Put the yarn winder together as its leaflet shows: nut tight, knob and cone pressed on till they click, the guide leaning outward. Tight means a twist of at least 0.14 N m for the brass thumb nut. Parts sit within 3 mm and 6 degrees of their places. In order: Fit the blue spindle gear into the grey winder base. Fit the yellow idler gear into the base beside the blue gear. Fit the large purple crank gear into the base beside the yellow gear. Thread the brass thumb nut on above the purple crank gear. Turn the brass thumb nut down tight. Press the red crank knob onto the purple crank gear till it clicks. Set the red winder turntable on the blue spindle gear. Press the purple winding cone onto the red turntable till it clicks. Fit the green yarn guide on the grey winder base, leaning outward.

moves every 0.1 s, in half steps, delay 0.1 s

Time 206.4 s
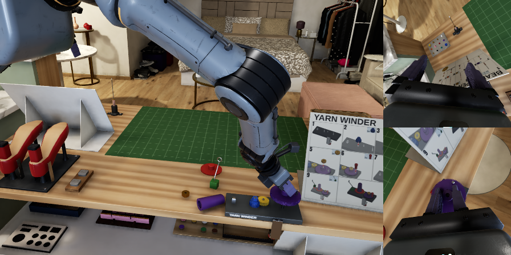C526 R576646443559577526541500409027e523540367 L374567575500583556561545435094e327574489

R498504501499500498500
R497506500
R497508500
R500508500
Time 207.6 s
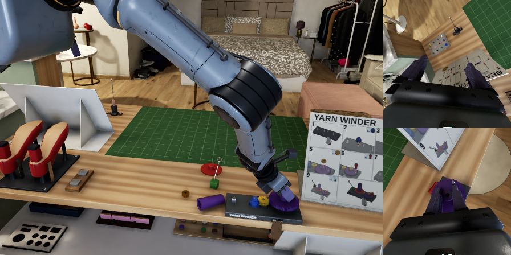C526 R576652443559576526541499409027e521545369 L374567575500583556561545435094e327574489

R498510501
R498510501
R498510501
R498510501
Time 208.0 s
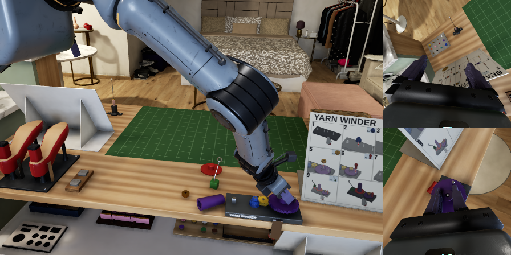C526 R576654443559576526541499409027e520547370 L374567575500583556561545435094e327574489

R498512501
R498512501
R498510501
R498510501
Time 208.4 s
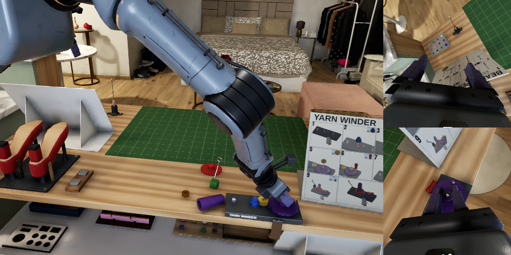C526 R576657443559576526541499409027e519549371 L374567575500583556561545435094e327574489

R498508501500502500511
R498502501
R498500501500500500500
hold
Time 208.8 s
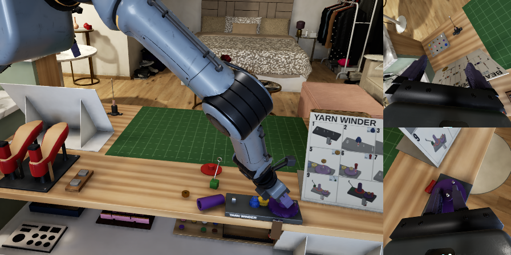C526 R576657443559576525540499408027e519549372 L374567575500583556562545435094e327574489

hold
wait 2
R502500499
R502496499
R500488500
